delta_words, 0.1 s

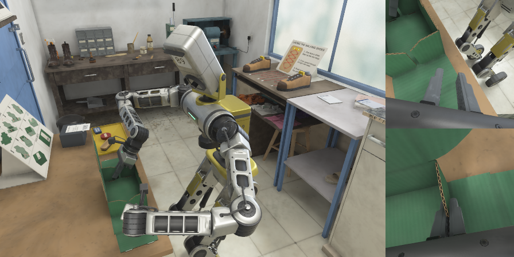R -337 705 904, -54 81 -23, -39 0 92, 2. L -164 673 655, -4 64 77, 94 28 -18, 22. Base. Camera 1563, -1 48 88, 100 1 0

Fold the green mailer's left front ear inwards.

R right 0 close 2 L down 1 near 25 tipnear 12 cw 11 tipleft 5 close 6
